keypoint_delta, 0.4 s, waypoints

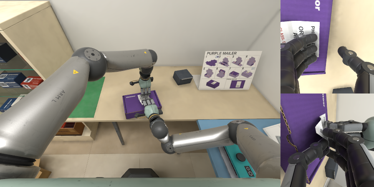R 39 578 412, -21 35 91, -8 -94 34, 0, tips 0 -8 145, 23 1 145, 0 6 147, -23 1 145. L 24 597 524, -3 99 14, -22 -14 96, 39, tips 0 30 145, 23 -27 146, 0 -27 146, -23 -27 146. Base. Head 0 50. Camera 694, 0 77 64, 100 0 0

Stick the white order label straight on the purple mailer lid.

R500501499499497500499497500t500508497i500499500m500490496r500499500 L500512499498498505500500496t500501500i500498501m500498501r500499501 B500500500
